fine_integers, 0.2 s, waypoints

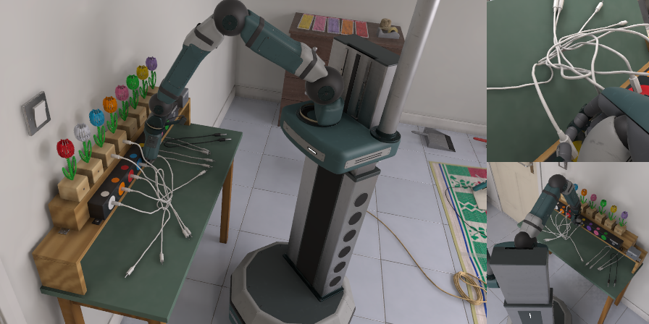R 506 -327 162, -9 -65 -75, 52 61 -59, 0, tips 20 36 105, 19 55 108, 7 45 63. Base. Camera 878 855 1040, -44 -68 -59, -86 50 7
50565,-32750,16164,8252,27202,-10588,0,1966,3610,10516,1916,5453,10845,665,4512,6266,0,0,0

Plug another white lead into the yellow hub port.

50491,-32477,16164,8227,27215,-10570,0,1754,3805,10360,1900,5549,10463,665,4312,6966,34,0,-7
